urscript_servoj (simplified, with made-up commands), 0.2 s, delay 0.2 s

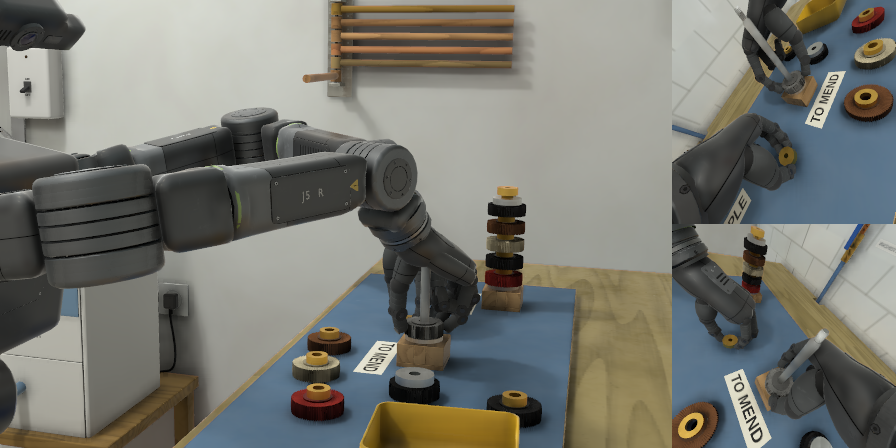R joints 110 9 -92 68 99 -53 26, 596 117 934, -17 21 -96, 78 62 0, 43, tips 15 17 124, 24 75 125, 6 76 126, -10 40 66, -21 39 59. L joints 123 60 -111 102 98 -50 4, 555 245 897, 0 0 -100, -81 59 0, 21, tips 14 -29 124, 23 -65 125, 6 -64 125, -10 -43 56, -22 -42 51. Torso joints 173. Camera 766 -897 1233, -26 95 -18, 96 27 1
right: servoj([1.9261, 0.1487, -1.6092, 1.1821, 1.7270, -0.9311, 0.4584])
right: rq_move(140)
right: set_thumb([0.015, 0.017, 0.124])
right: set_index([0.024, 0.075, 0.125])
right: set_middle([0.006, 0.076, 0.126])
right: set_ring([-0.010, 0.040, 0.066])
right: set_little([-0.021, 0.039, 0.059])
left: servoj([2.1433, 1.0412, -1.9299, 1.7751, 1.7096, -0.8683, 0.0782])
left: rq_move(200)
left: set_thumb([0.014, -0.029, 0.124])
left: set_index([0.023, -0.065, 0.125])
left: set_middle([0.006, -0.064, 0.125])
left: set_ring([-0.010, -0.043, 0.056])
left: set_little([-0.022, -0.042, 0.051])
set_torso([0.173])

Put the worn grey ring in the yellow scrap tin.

right: rq_move(182)
right: set_thumb([0.016, 0.030, 0.122])
right: set_index([0.023, 0.070, 0.124])
right: set_middle([0.006, 0.072, 0.123])
right: set_ring([-0.010, 0.040, 0.063])
right: set_little([-0.021, 0.039, 0.056])
left: servoj([2.1421, 1.0417, -1.9312, 1.7758, 1.7089, -0.8681, 0.0780])
left: rq_move(240)
left: set_thumb([0.016, -0.044, 0.120])
left: set_index([0.022, -0.054, 0.121])
left: set_middle([0.006, -0.059, 0.123])
left: set_little([-0.021, -0.041, 0.051])
